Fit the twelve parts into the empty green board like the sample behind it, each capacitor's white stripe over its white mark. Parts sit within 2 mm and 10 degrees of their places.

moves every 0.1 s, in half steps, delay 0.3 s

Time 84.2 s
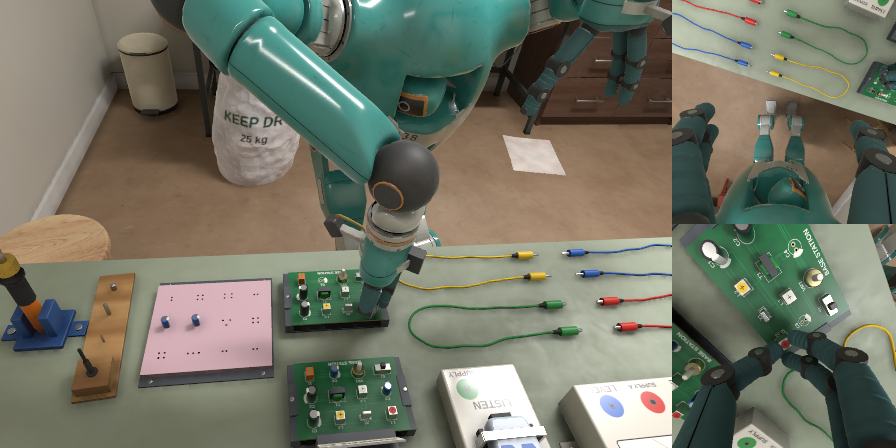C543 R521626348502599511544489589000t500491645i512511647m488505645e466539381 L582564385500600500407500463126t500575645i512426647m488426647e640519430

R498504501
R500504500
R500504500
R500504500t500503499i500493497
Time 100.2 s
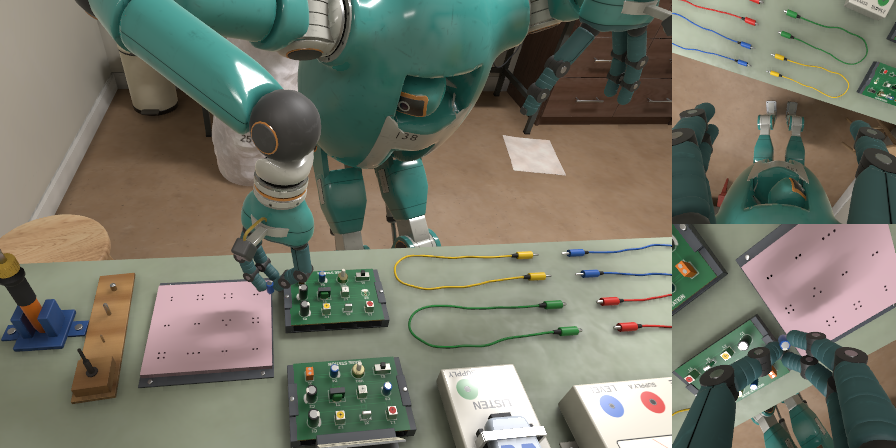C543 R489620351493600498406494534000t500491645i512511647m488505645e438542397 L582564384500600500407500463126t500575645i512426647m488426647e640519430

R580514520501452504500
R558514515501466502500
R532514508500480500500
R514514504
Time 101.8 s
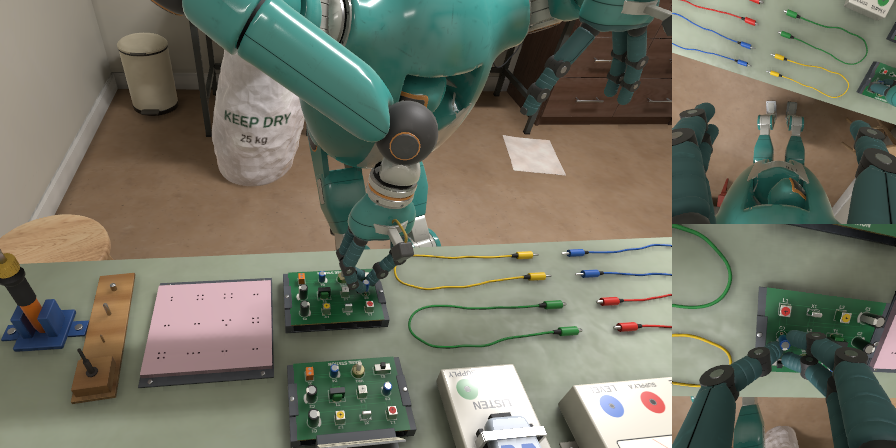C543 R519626358491599493404490473000t500491645i512511647m488505645e462535384 L582564385500600500407500463126t500575645i512426647m488426647e640519430

R500502500
R500504500
hold
R500504500
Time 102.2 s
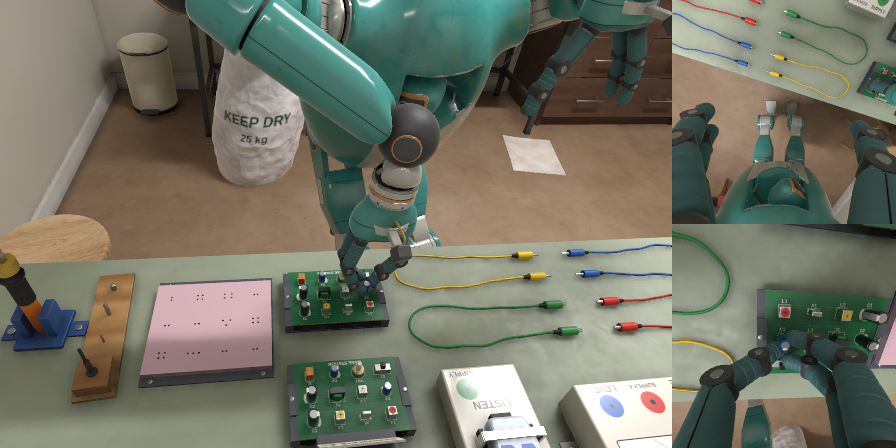C543 R519627358491599493403490478000t500491645i512511647m488505645e463535384 L582564384500600500407500463126t500575645i512426647m488426647e640519430

R500504500
R500504500t500503499i500493497
R500504500
R500504500
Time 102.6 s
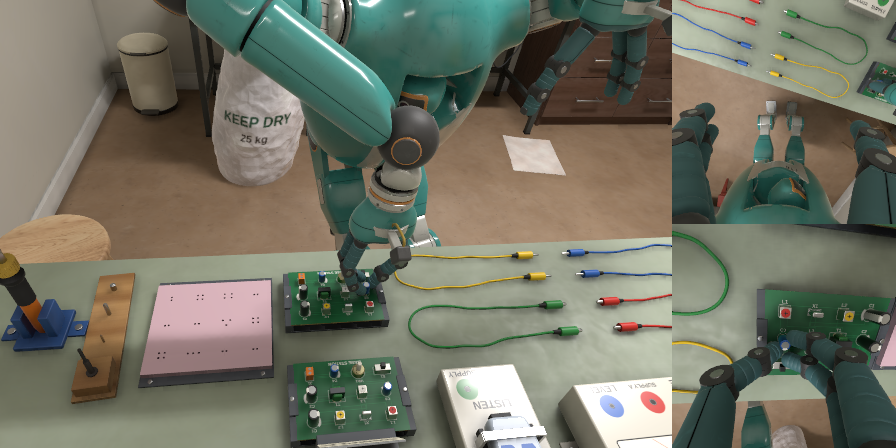C543 R519628358491599493403490478000t500491645i512511647m488505645e463535384 L582564384500600500407500463126t500575645i512426647m488426647e640519430

hold
hold
hold
hold
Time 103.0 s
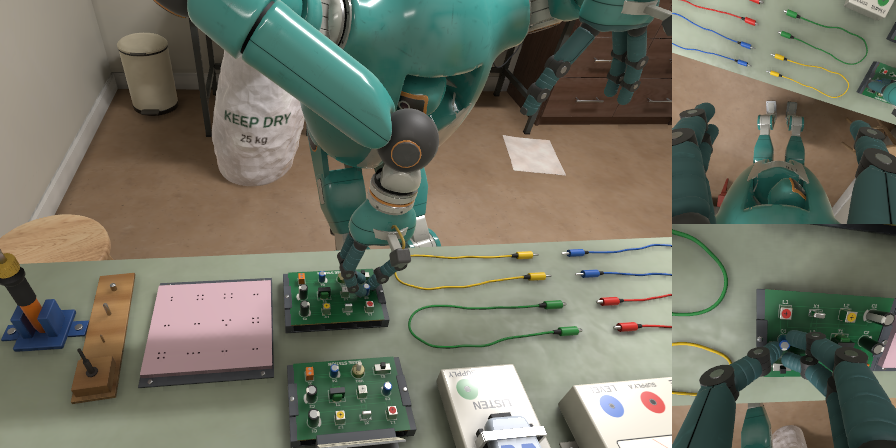C543 R519629358491599493403490478000t500490645i512510647m488505645e464535383 L582564385500600500407500463126t500575645i512426647m488426647e640519430

R501502502
hold
hold
R500500500
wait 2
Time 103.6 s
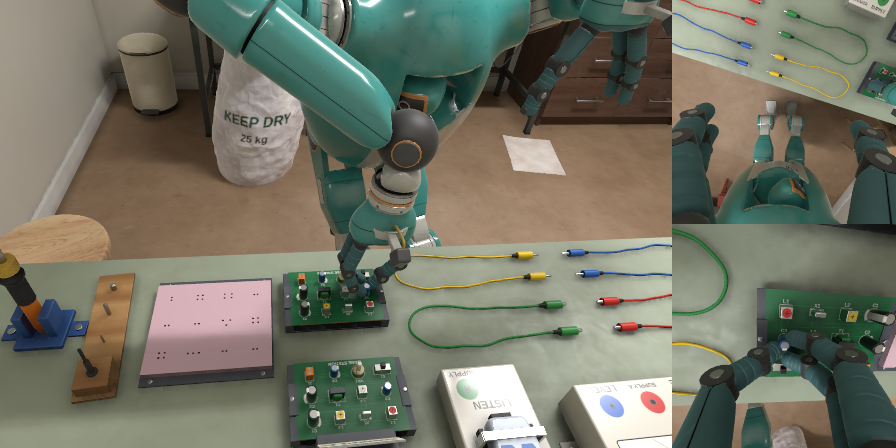C543 R520629358491599493403490478000t500490645i512510646m488505645e464535383 L582564385500600500407500463126t500575645i512426647m488426647e640519430

hold
hold
hold
R500500500500486500500t500502499i500497499
R498500501500474500500t500500501i500499500
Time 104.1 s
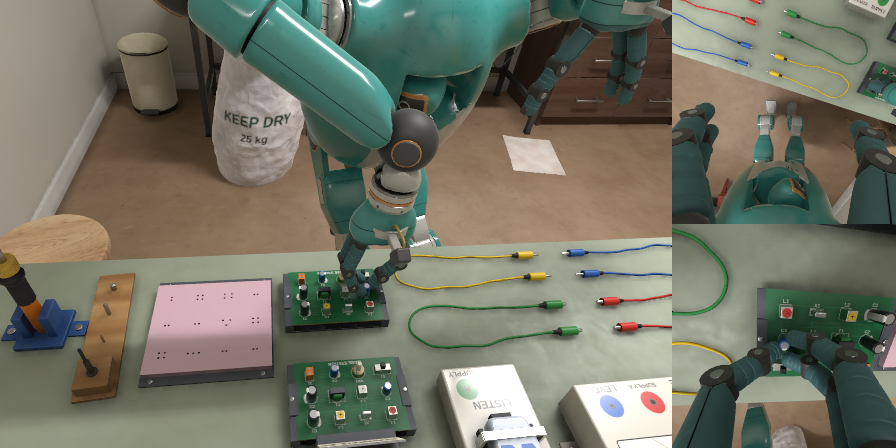C543 R520629358491599493403490478000t500490645i512510646m488505645e464535383 L582564385500600500407500463126t500575645i512426647m488426647e640519430

R498500501500480500500t500498500i500501500m500502500
Rt500497500i500503500m500503500
Rt500496499i500503499m500504500
Ri500503500
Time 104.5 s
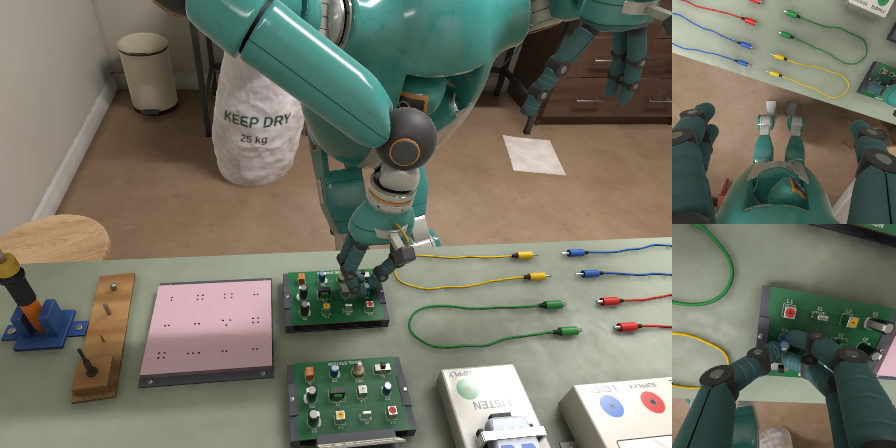C543 R519629358492599492406490468001t500490646i512511647m488505645e463535384 L582564384500600500407500463126t500575645i512426647m488426647e640519430

R499494498t500498500i500501500m500502500
R499486498
R502474499m500503501
R500468500m500504501
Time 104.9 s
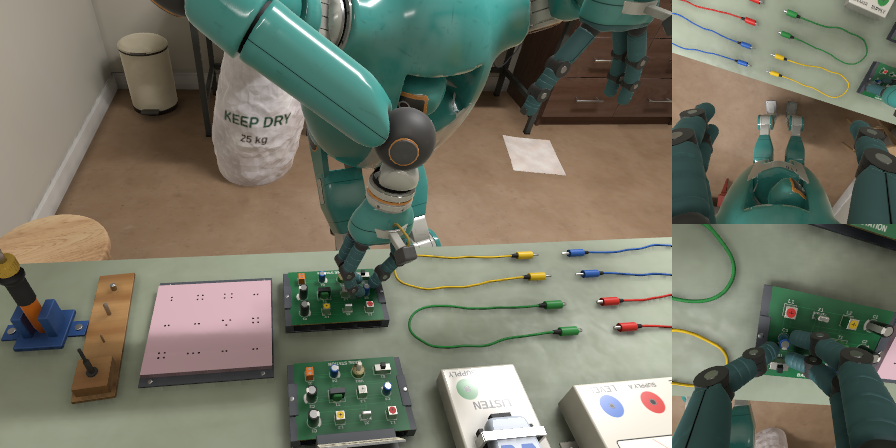C543 R519629358492599492407490465008t500486645i512514646m488508645e463535384 L582564384500600500407500463126t500575645i512426647m488426647e640519430

R500464500m500504501
R500466500m500503501
R502472499
R500482500
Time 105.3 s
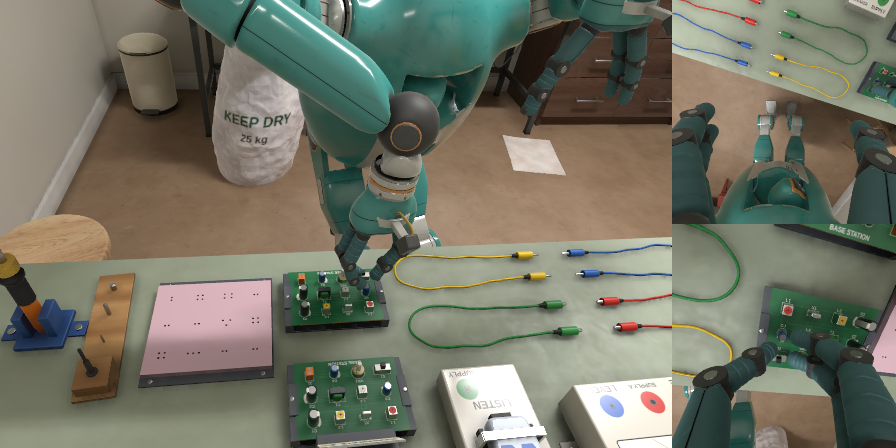C543 R519623358492599492407490465010t500485645i512514647m488511646e461534385 L582564385500600500407500463126t500575645i512426647m488426647e640519430

R500490500
hold
hold
hold
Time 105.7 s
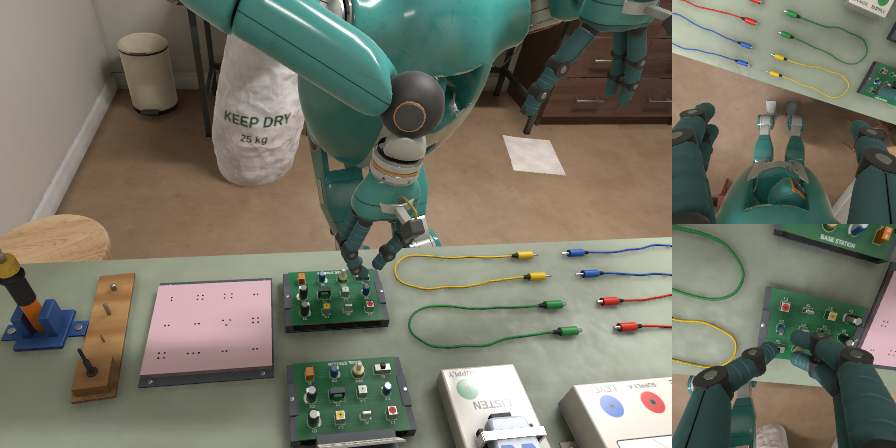C543 R519618358492599492407490465011t500485645i512514647m488513646e460532387 L582564385500600500407500463126t500575645i512426647m488426647e640519430

R499490504t500491500i500508500m500509500
R497476511t500483500i500517500m500518500
R497460528t500476500i500524500m500525500
R496448544t500478500i500522500m500523500
R496442556t500486500
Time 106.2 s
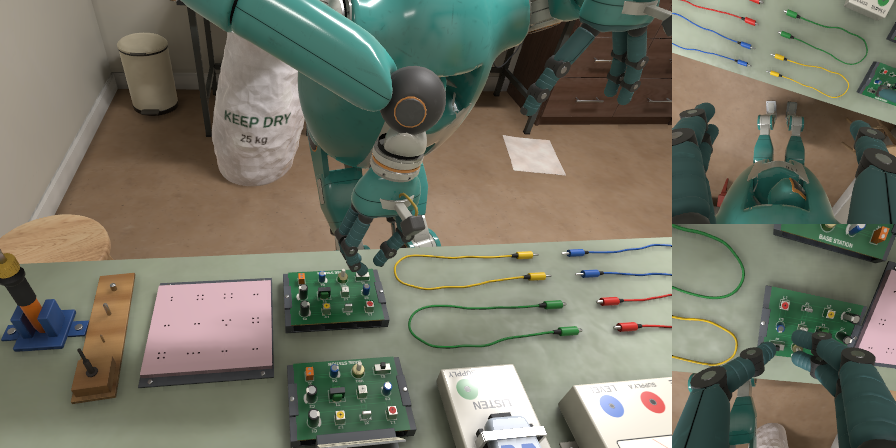C543 R519616359492599492407490465020t500481645i512518647m488517646e460532387 L582564384500600500407500463126t500575645i512426647m488426647e640519430

R496442563m500507500e473496520
R494450565
R494462563
R496480558
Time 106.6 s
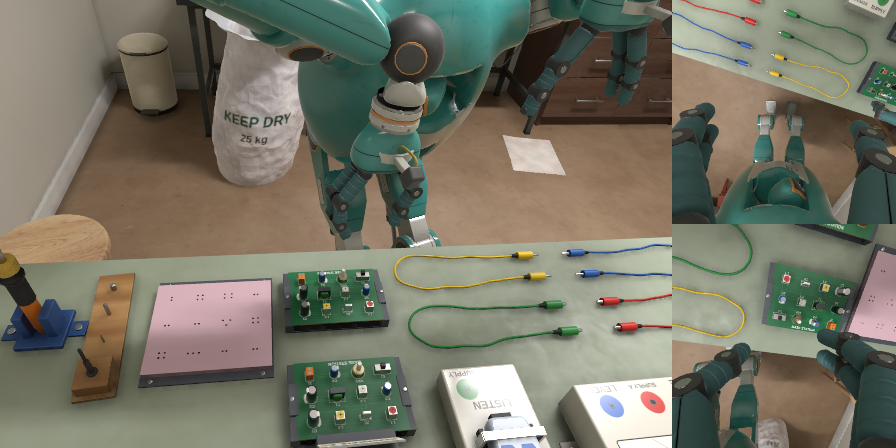C543 R519605369492599492407490465067t500457646i512541647m488542646e455530391 L582564385500600500407500463126t500575645i512426647m488426647e640519430

R496494550
R497500535
R500500519
R500500506
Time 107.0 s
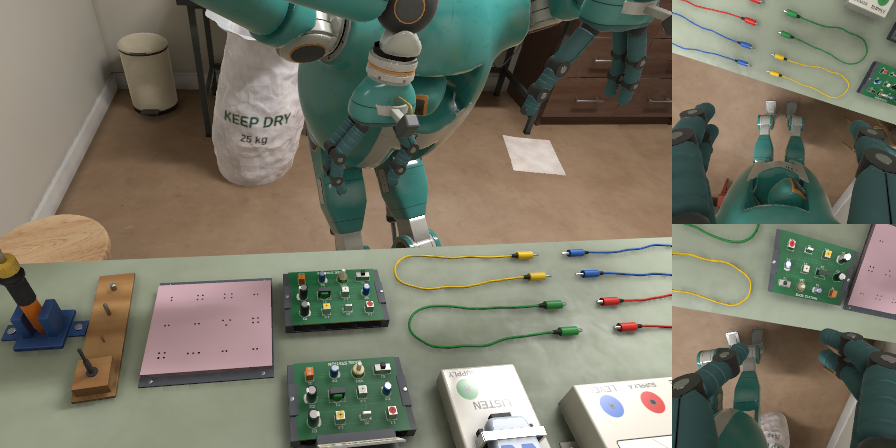C543 R518598382492599492407490465069t500456646i512542647m488543647e450529395 L582564385500600500407500463126t500575645i512426647m488426647e640519430

hold
hold
hold
hold
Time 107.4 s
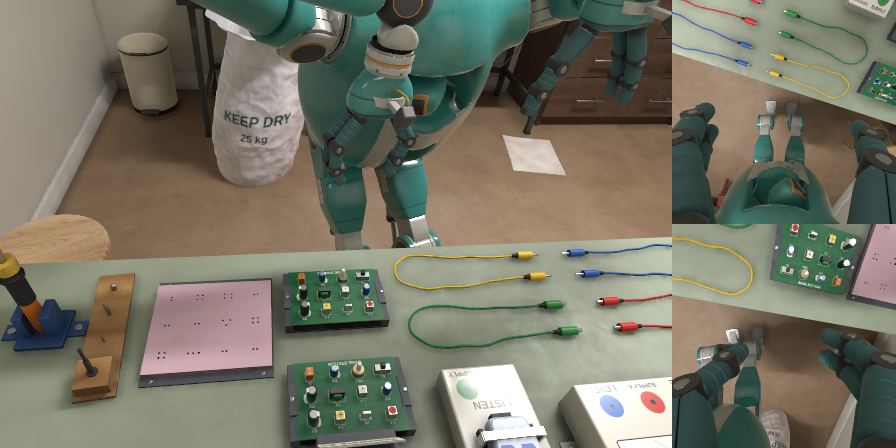C543 R517598386492599492407490465069t500456646i512542647m488543647e449529396 L582564384500600500407500463126t500575645i512426647m488426647e640519430

hold
hold
hold
hold
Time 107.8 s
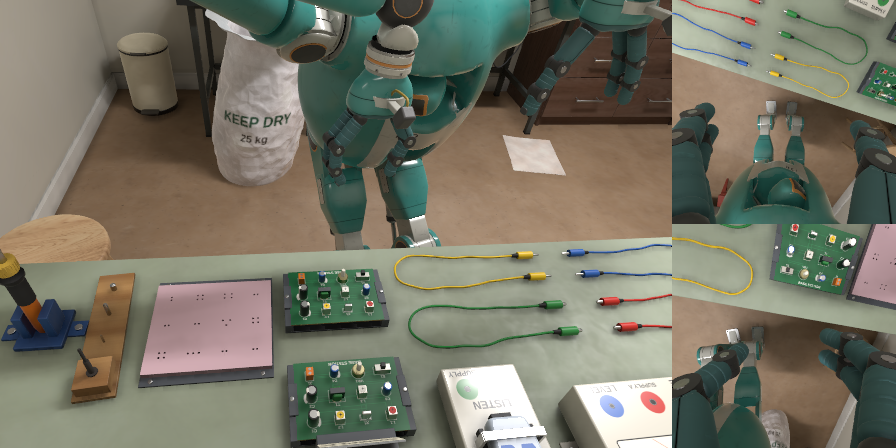C543 R517598386492599492407490465069t500456646i512542647m488543647e449529396 L582564385500600500407500463126t500575645i512426647m488426647e640519430

hold
hold
hold
hold
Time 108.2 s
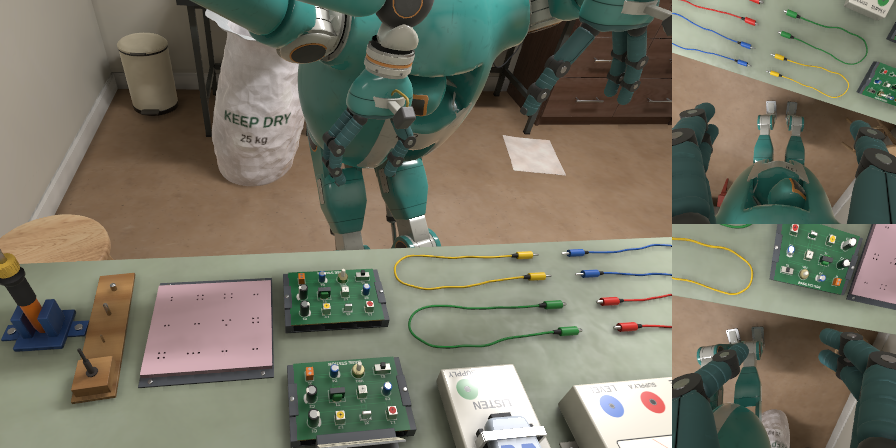C543 R517598386492599492407490465069t500456646i512542647m488543647e449529396 L582564385500600500407500463126t500575645i512426647m488426647e640519430

done
